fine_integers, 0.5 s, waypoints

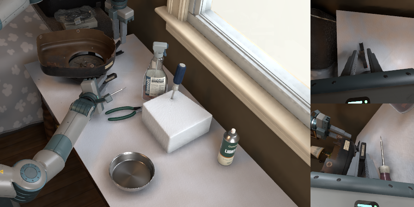R 460 536 47, 0 97 -25, 32 -23 -92, 18. L 449 782 84, 3 5 -100, 86 -52 0, 32. Camera 874 -690 1160, -12 72 -69, 97 23 7
45962,53572,4676,-18029,-3003,-2310,1795,44937,78215,8365,-27128,-15286,-704,3200

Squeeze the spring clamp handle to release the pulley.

46144,53667,4453,-18069,-2984,-2381,0,44860,78511,5036,-26833,-15802,-650,3200
